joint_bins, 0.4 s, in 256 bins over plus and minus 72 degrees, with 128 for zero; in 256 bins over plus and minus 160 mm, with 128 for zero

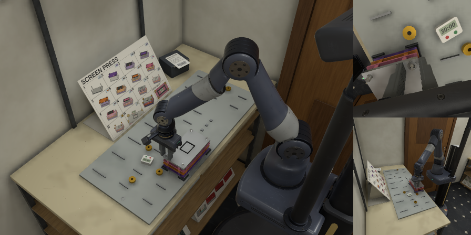R joints -26 40 93 0 47 -64, 453 188 95, 0 0 -100, 100 0 0, 25. Torso joints 556. Base. Camera -94 852 1153, 42 -57 -71, -80 -60 -1

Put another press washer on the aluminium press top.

127 127 127 128 131 129 72 128 128 128 128
